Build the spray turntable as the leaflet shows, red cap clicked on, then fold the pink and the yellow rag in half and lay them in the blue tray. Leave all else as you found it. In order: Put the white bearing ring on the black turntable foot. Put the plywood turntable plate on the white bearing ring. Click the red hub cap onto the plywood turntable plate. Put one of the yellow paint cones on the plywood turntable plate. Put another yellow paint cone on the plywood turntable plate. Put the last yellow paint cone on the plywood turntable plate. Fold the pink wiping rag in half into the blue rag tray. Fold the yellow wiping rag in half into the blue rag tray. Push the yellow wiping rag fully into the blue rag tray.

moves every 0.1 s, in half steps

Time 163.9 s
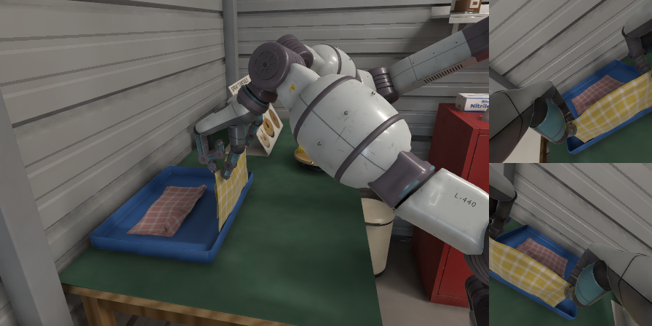C523 R494571469495600501403495524000t522547652i525568653m509556579e609551532 L482571417495600501597505476000t522453652i525432654m509444579e585568339

hold
hold
hold
hold
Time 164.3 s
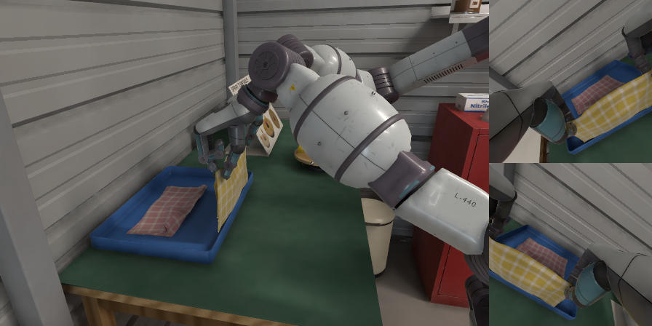C523 R494571469495600501403495524000t522547652i525568653m509556579e609551532 L482571417495600501597505476000t522453652i525432654m509444579e585568339

hold
hold
hold
hold
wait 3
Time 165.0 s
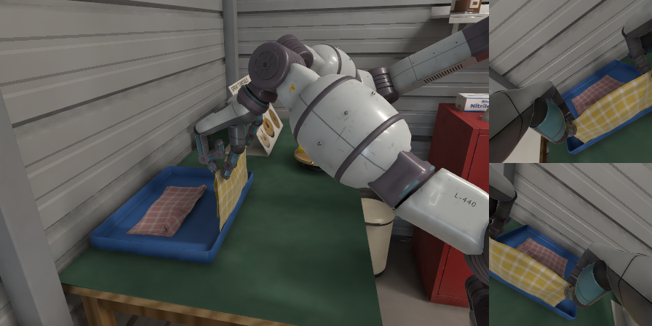C523 R494571469495600501403495524000t522547652i525568653m509556579e609551532 L482571417495600501597505476000t522453652i525432654m509444579e585568339

hold
hold
hold
hold
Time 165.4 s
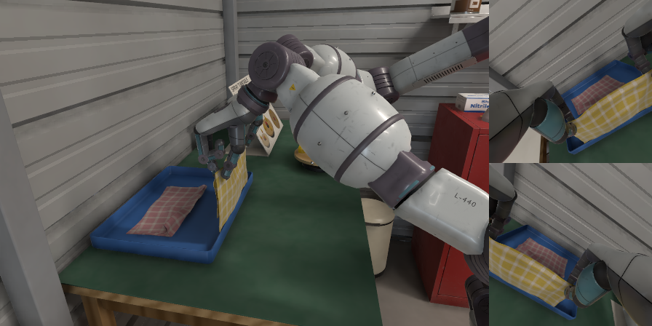C523 R494571469495600501403495524000t522547652i525568653m509556579e609551532 L482571417495600501597505476000t522453652i525432654m509444579e585568339

hold
hold
hold
hold
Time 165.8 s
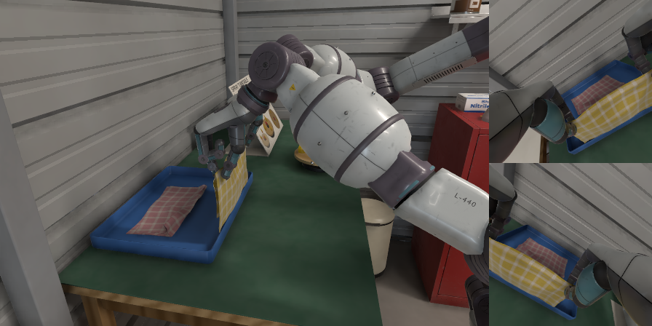C523 R494571469495600501403495524000t522547652i525568653m509556579e609551532 L482571417495600501597505476000t522453652i525432654m509444579e585568339

hold
hold
hold
hold
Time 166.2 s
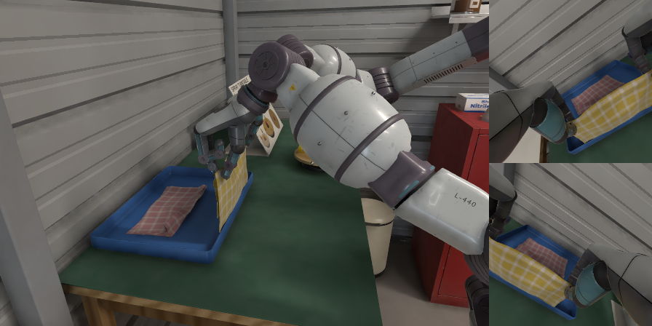C523 R494571469495600501403495524000t522547652i525568653m509556579e609551532 L482571417495600501597505476000t521453652i525432654m509444579e585568339

hold
hold
hold
hold
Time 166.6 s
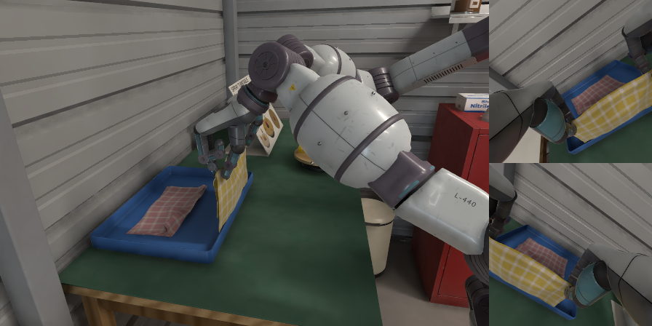C523 R494571469495600501403495524000t522547652i525568653m509556579e609551532 L482571417495600501597505476000t521453652i525432654m509444579e585568339

hold
hold
hold
hold
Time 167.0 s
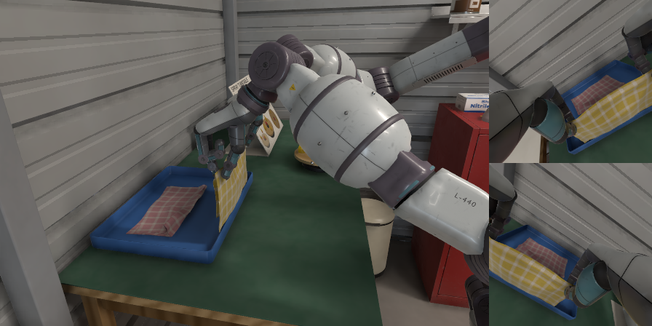C523 R494571469495600501403495524000t522547652i525568653m509556579e609551532 L482571417495600501597505476000t521453652i525432654m509444579e585568339

hold
hold
hold
hold
hold
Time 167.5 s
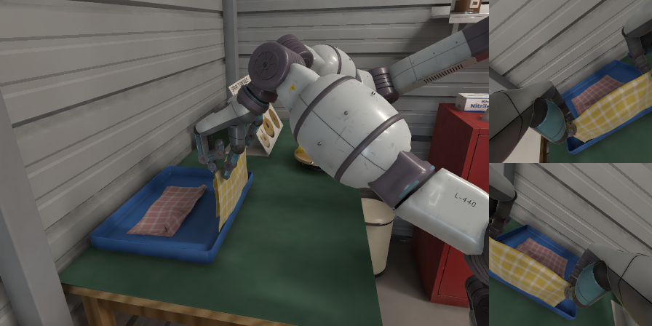C523 R494571469495600501403495524000t522547652i525568653m509556579e609551532 L482571417495600501597505476000t521453652i525432654m509444579e585568339

hold
hold
hold
hold
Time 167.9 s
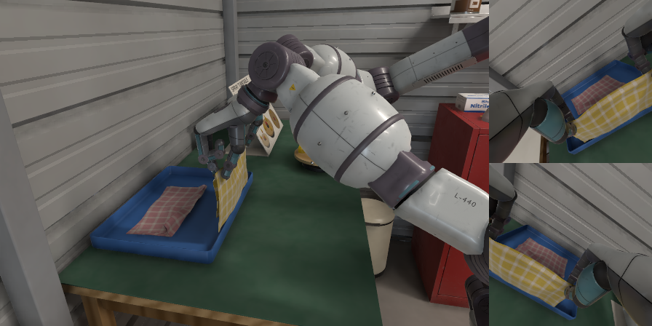C523 R494571469495600501403495524000t522547652i525568653m509556579e609551532 L482571417495600501597505476000t521453652i525432654m509444579e585568339

hold
hold
R484500505 L482500504
R468506508 L467506507
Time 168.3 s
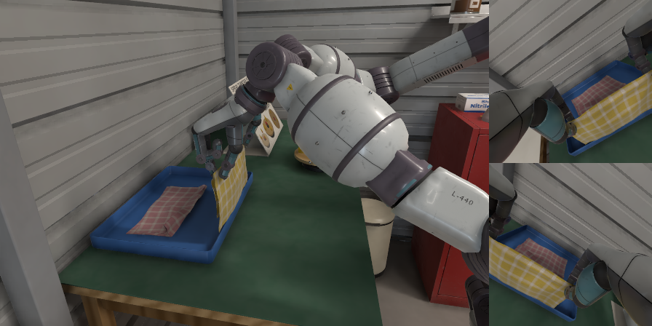C523 R492571469495600501403495524000t522547652i525568653m509556579e608551532 L479571418495600501597505476000t521453652i525432654m509444579e584568340

R468526508499500497500 L469526506499500497500
R478548506499500493500 L480548503498500495500
R492560502498500492500 L490560501499500493500
R496558500497500494500e504512493 L495558502499498493500
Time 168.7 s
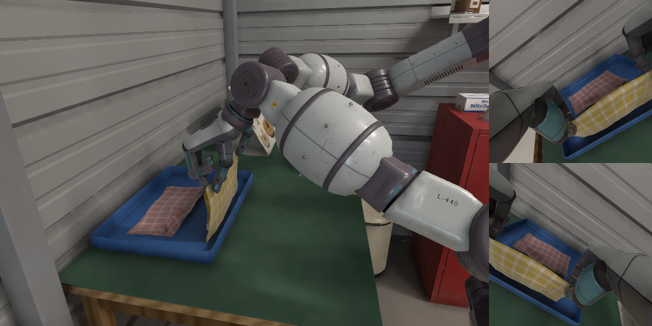C523 R488579470500600500403499524000t522547652i525568653m509556579e607552529 L476579419499600500597501476000t521453652i525432654m509444579e583568343

R484556505498500492500 L482554504498498492500
R465548510499500490500 L464548508496500491500
R452546513497500489500 L451546510497500489500
R450548512497500489500 L451550510497500489500
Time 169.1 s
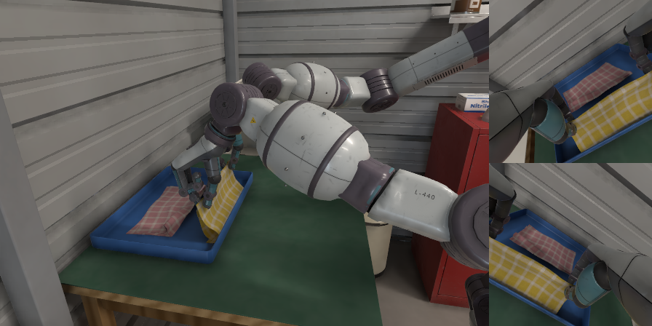C523 R481592472508600498403509524000t522547652i525568653m509556579e604551523 L468592420508600498597492477000t521453652i525432654m509444579e580567349

R452546513498500492500 L451546510499500490500
R453544511498500492500 L453542511499500490500
R452542513497500489500 L451542510499500490500
R449538513497500489500 L449540511497500489500
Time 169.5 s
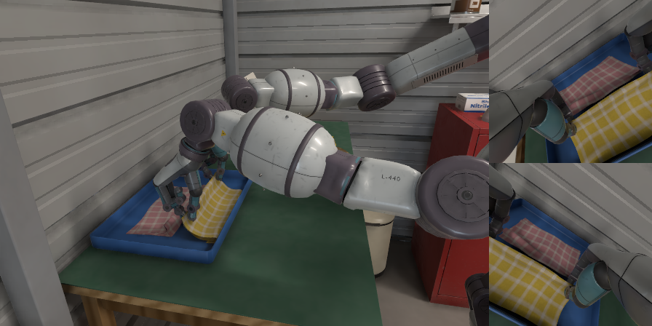C523 R472600474516599496404516523000t522547652i525568653m509556579e597547513 L460600422516599497596484477000t521453652i525432654m509444579e573561360

R447532514499500490500 L447534510497500489500
R449524513499500490500 L449524511497500489500
R460514510498500492500 L461514508498500492500
R476508507498502495500 L475506504497500496500
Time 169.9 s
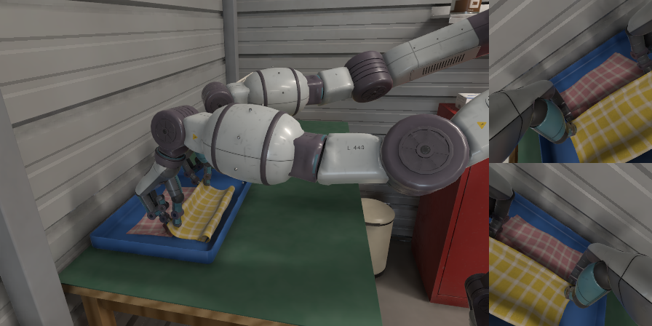C523 R463606477525597493406526522000t522547652i525568653m509556579e587536498 L450606425525597495594474477000t521453652i525432654m509444579e565549374

R489504503 L488504500
hold
hold
L500498500
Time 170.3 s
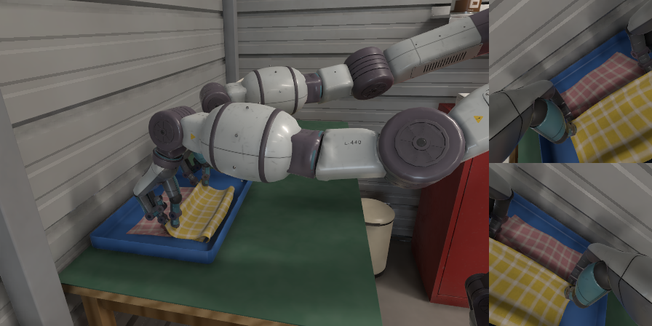C523 R461607477525596493406526523000t522547652i525568653m509556579e585533494 L448606425525597494594474477000t521453652i525432654m509444579e563547376

hold
hold
hold
hold
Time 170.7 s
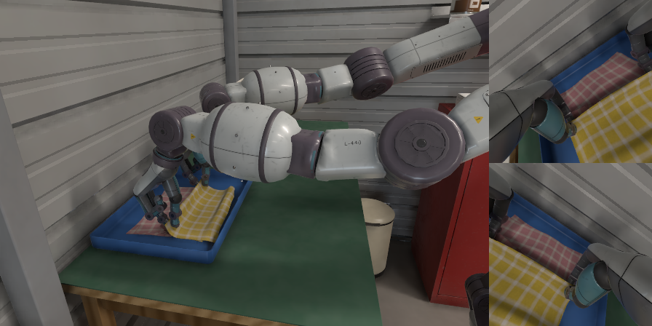C523 R461607477525597493406526523000t522547652i525568653m509556579e585533494 L448606425525597494594474477000t521453652i525432654m509444579e564547376

Rt500504499i500497499m500499502 Lt501495498i501506498m500501502
Rt500497500i500504500m499501504 Lt500502500i499497500m500502505
Rt499490501i498511501m499499511 Lt500509501i499489501m500503509
Rt499489502i498512502m500499506 Lt500511501i499487501m500501507
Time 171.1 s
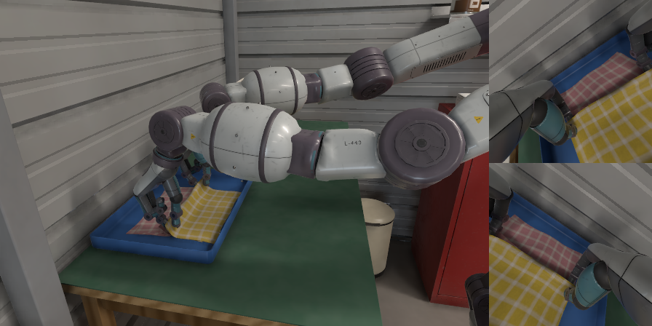C523 R461607477525597493406526523003t521541652i524575654m508555587e585533494 L448606425525597494594474477001t521458653i524426655m509447586e564547375

Rm500500504 Li499490501m500500504
Rm500500503 Li499496500m500500503
Ri500501500m500500503 Lm500500503
Rm500500503
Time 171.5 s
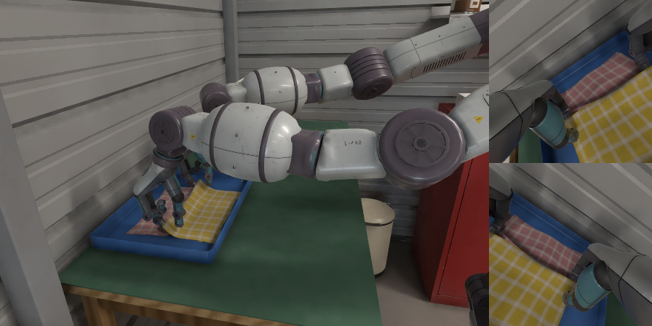C523 R461607477525597493406526523011t521536654i523580655m509555590e585533494 L448606425525597494594474477011t522464653i523419655m509447590e564547375

Rm500500502 Lm499499503
Rm500500502
hold
hold
Rt500504500i500496500 Lt500497500i500502500
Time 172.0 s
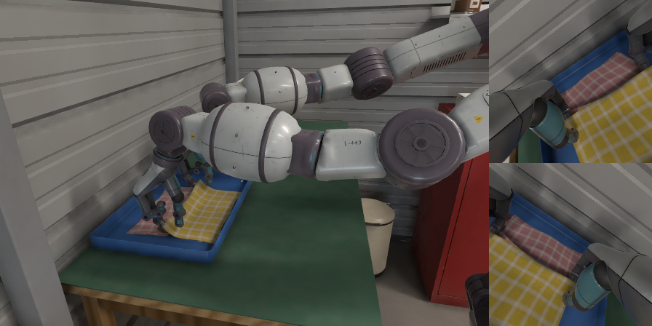C523 R461607477525597493406526523012t521536654i523580655m509555593e585533494 L448606425525597494594474477011t522464653i523419655m508446592e564547375

Rt501507500i501494500 Lt500495500i501505500
Ri501493500 Lt500495500
Rt500506500i501493500 Lt500495500i501505500
Rt500505500i501494500 Lt499496500i500505500
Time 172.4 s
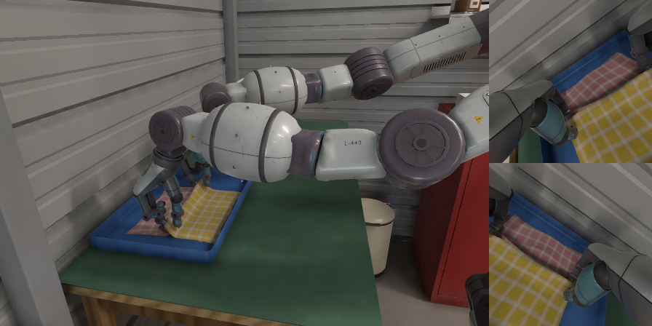C523 R461607477525597493406526523001t522543654i524573655m509555593e585533494 L448606425525597494594474477003t522459653i524424655m508446593e564547375

Rt500505500i501493500 Lt499496500i500505500
Rt500506500i501494500 Lt500496500i500505500
Rt500506500i501493499 Lt500495500i500505500
Rt500507499i501493498 Lt500495500i500505500
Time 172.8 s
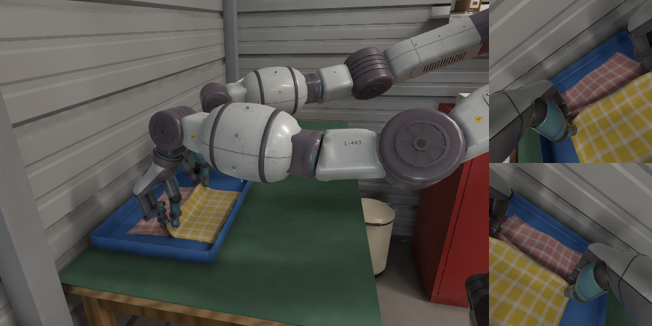C523 R461607477525597493406526523000t522547655i525568656m509555593e585533494 L448606425525597494594474477000t521453653i524431655m508446593e564547375

Rt500505499i500495499 Lt500495500i501505500
Rt500509497i501491497m500499499 Lt500495500i501506499
Rt501513496i502487496m500499496 Lt500493499i501507498
Rt501517495i502485495 Lt501494499i501505499
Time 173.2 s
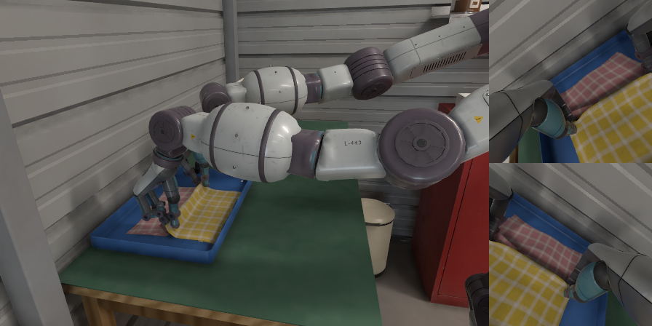C523 R461607477525597493406526523000t521546655i525566655m509554591e585533494 L448606425525597494594474477000t521452654i525432656m508446593e564547375

Ri502486495m500500496 Lt501491497i502509497m500500498
Rm500500496 Lt501487496i502514496m501501496
Rm500500496 Lt501486495i502515495
Rt501518494i502486495m500500496 Lm500500496
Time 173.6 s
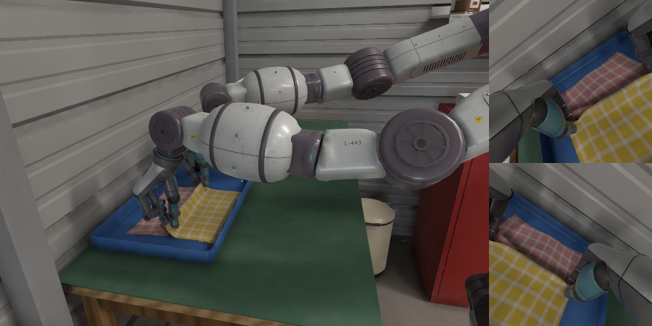C523 R461607477525597493406526523000t521546655i525565655m509554585e585533494 L448606425525597494594474477000t521451654i525433656m509447589e564547375

Rm500500496 Lm500500496
Rm500500496 Lm500500496
Rm500500497 Lm500500496
Rm500501497 Lm500500496
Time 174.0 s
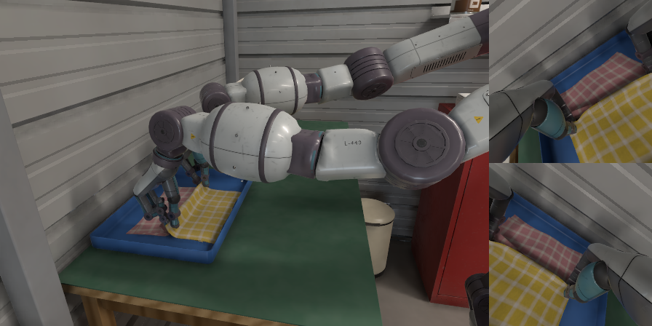C523 R461607477525597493406526523000t521546655i525564655m509554581e585533494 L448606425525597494594474477000t521452654i525433656m509446584e564547375

R497500501 L497500501m500500496
R492500502501500503500m500501499 L492500502501500503500m500499497
R485498503503500506500 L486500504502500505500m500499498
R482500504502500508500 L482500504502500508500m500498498
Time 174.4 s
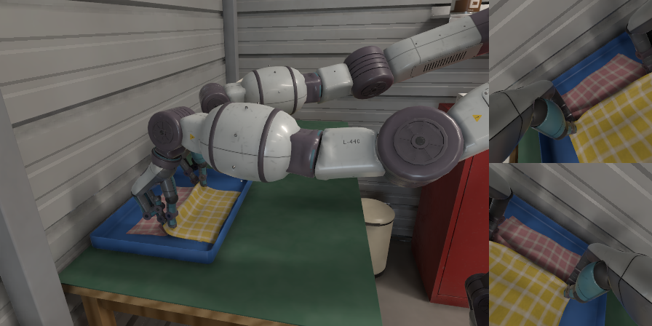C523 R459607478523597494406524523000t521546655i525564655m509555579e584533493 L447606425523597494594476477000t521452654i525433656m509445580e563547376

R479498505502498508500e495486497 L479498505502500508500
R479498505502498508500e494484499 L478500506502500508500
R479498505502500508500e496486495 L480500507502500508500
R485502503501500507500e497492494 L484502505501500507500
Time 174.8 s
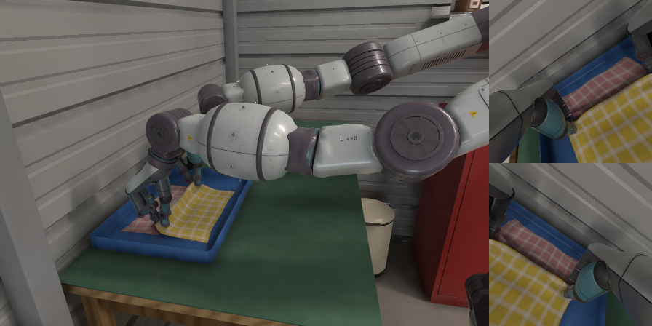C523 R455606479518598496404518523000t521546655i525564655m509555579e583530492 L442606426518598496596482477000t521452654i525433656m509444578e562545378

R487500502502500505500e497492496 L490500501
Re500496500 L495498502501500503500
R499502502
hold
